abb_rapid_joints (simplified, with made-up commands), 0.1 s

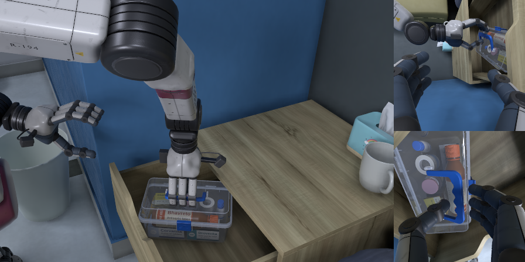R joints 122 25 43 82 91 40 0, 652 -205 161, -1 0 -100, -52 -85 0, 29, tips 0 -24 144, 23 23 146, 0 23 147, -23 23 146. L joints 1 1 142 119 -33 13 -168, 474 -68 308, 84 -49 -25, -22 12 -97, 92, tips 0 55 145, 23 -54 147, 0 -54 147, -23 -54 147. Torso joints 10. Camera 375 -835 807, 37 75 -55, 90 -44 0
T_ROB_R: MoveAbsJ [121.6,24.7,43.3,81.7,91.2,40.5,0.1], v10, fine, tool0;
T_ROB_R: g_MoveTo 29.1;
T_ROB_R: Set_thumb [0.0,-24.1,144.4];
T_ROB_R: Set_index [23.0,22.6,146.4];
T_ROB_R: Set_middle [0.0,22.7,146.7];
T_ROB_R: Set_ring [-23.0,23.0,146.4];
T_ROB_L: MoveAbsJ [1.5,0.7,142.1,118.9,-32.8,12.9,-167.8], v10, fine, tool0;
T_ROB_L: g_MoveTo 91.7;
T_ROB_L: Set_thumb [0.0,55.3,144.8];
T_ROB_L: Set_index [23.0,-54.1,146.8];
T_ROB_L: Set_middle [0.0,-54.1,146.8];
T_ROB_L: Set_ring [-23.0,-54.1,146.8];
Set_torso [10.5];

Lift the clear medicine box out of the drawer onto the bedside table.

T_ROB_R: MoveAbsJ [119.9,24.1,43.3,79.7,91.1,39.6,-0.5], v80, fine, tool0;
T_ROB_R: g_MoveTo 27.0;
T_ROB_R: Set_thumb [0.0,-23.1,144.4];
T_ROB_R: Set_index [23.0,20.6,146.4];
T_ROB_R: Set_middle [0.0,19.7,146.7];
T_ROB_R: Set_ring [-23.0,21.0,146.4];
T_ROB_L: g_MoveTo 92.3;
T_ROB_L: Set_thumb [0.0,56.3,144.9];
T_ROB_L: Set_index [23.0,-54.5,146.8];
T_ROB_L: Set_middle [0.0,-54.5,146.8];
T_ROB_L: Set_ring [-23.0,-54.5,146.8];
